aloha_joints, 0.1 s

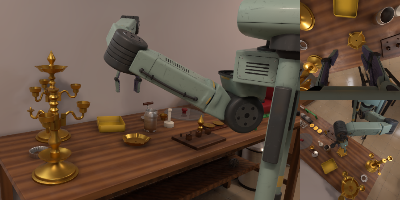R joints -42 114 76 98 65 100 -23, 689 -99 233, 0 1 -100, -63 -78 -1, 66. Torso joints 597. Base. Camera 42 813 467, 49 -84 -24, -85 -52 6
[-0.730, 1.981, 1.330, 1.712, 1.126, 1.742, -0.393, 0.55, 0.597, 0.000, 0.000, 0.000]

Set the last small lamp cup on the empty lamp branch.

[-0.598, 1.959, 1.356, 1.671, 1.158, 1.731, -0.273, 0.55, 0.597, 0.000, 0.000, 0.000]
